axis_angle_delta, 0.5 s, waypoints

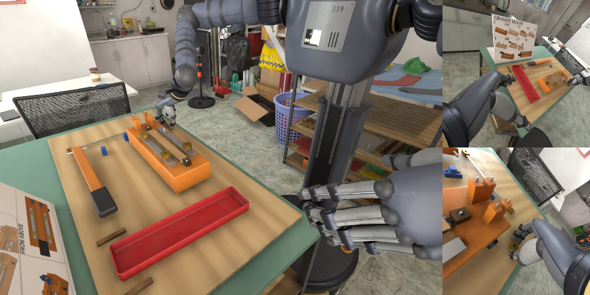R 429 -392 29, 0 0 -100, 35 -94 0, 19, tips 15 30 124, 24 64 125, 6 63 125, -10 43 56, -22 42 51. L 517 298 255, -36 -74 -57, -93 31 18, 96, tips 15 12 123, 21 -106 124, 4 -106 125, -13 -107 122, -28 -104 102. Base. Camera 766 371 441, -51 -67 -54, -78 63 -3

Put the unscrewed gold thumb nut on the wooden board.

right position: 0.0 0.0 -0.2; rotation: -0.02 0.25 0.97 0.1; gripper: 2.5; thumb: 0.0 -0.4 0.0; index: 0.0 0.4 0.0; middle: 0.0 0.4 0.0; ring: 0.0 0.0 0.0; little: 0.1 0.0 0.0
left position: 0.0 0.0 0.0
base: 0.0 0.0 0.0
